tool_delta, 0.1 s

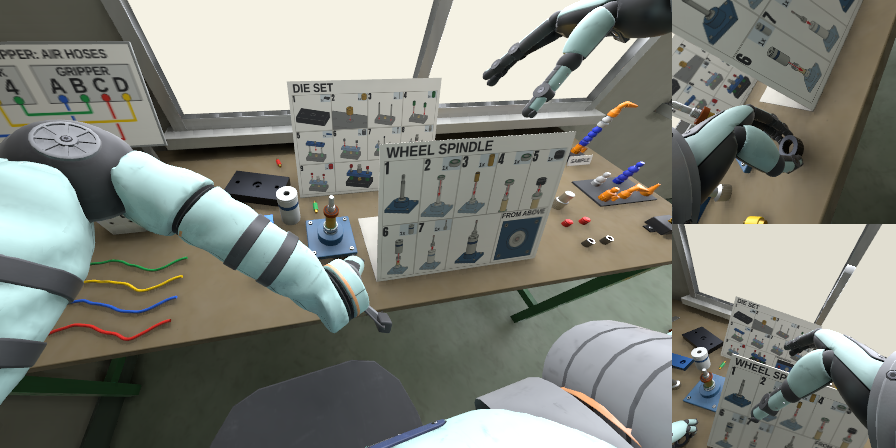R 218 106 299, -47 88 0, -1 0 100, 81, tips 13 -10 103, 18 89 104, 3 90 105. L 50 465 197, 0 100 0, -30 0 -96, 24, tips 14 -21 104, 20 -58 105, 5 -57 105. Base. Head -15 44. Camera 492, 3 79 62, 100 -4 0

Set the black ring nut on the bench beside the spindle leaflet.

R500500500t500500500i500500500 L500500510500500500485t501482495i499509498m499510496 B500500500 E500500
